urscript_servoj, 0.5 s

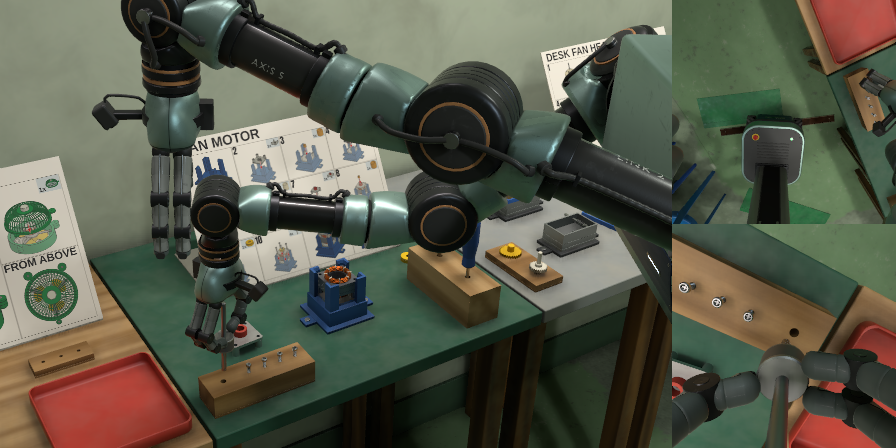R joints 44 0 52 0 -96 -59, 617 -246 116, 1 -1 -100, 52 85 0, 23, tips 0 -22 130, 12 18 131, -12 18 131. L joints 99 -22 10 5 -107 114, 629 -10 472, 3 -2 -100, 2 -100 2, 126, tips 0 75 145, 12 -74 147, -12 -74 147. Torso joints 837. Base. Camera 480 893 964, -3 -87 -49, -100 2 1
servoj([0.7704, 0.0032, 0.9020, -0.0082, -1.6773, -1.0277]) # right
rq_move(209) # right
set_thumb([0.000, -0.022, 0.130]) # right
set_index([0.012, 0.018, 0.131]) # right
set_middle([-0.012, 0.018, 0.131]) # right
servoj([1.7293, -0.3791, 0.1748, 0.0807, -1.8710, 1.9922]) # left
rq_move(0) # left
set_thumb([0.000, 0.075, 0.145]) # left
set_index([0.012, -0.074, 0.147]) # left
set_middle([-0.012, -0.074, 0.147]) # left
set_torso([0.837])
set_base([0.000, 0.000, 0.0000])

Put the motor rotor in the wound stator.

servoj([0.5213, 0.2003, 1.4136, 0.1382, -1.8270, -0.9125]) # right
rq_move(239) # right
set_thumb([0.000, -0.009, 0.122]) # right
set_index([0.012, 0.007, 0.126]) # right
set_middle([-0.012, 0.007, 0.125]) # right
servoj([1.7324, -0.3783, 0.1686, 0.0821, -1.8681, 1.9913]) # left
set_base([0.000, 0.000, -0.0001])
